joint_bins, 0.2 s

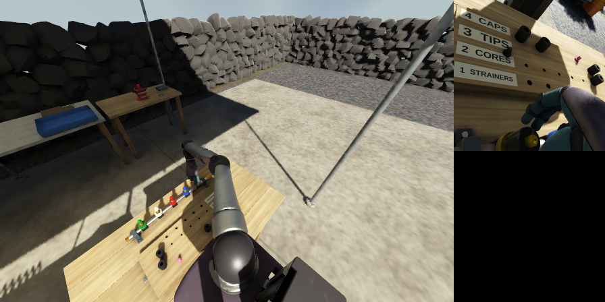R joints 38 95 66 31 124 -107 24, 568 -211 69, 1 1 -100, -85 53 0, 45, tips 15 17 124, 24 76 125, 6 76 125, -10 40 62, -21 40 56. Torso joints 846. Base. Camera 2 92 886, 51 -53 -68, -72 -69 0

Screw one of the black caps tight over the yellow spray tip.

124 119 115 155 101 133 72 115 128 128 128 128 128 128 128 127 128 128 128 128 128 128 129 128 128 128 128
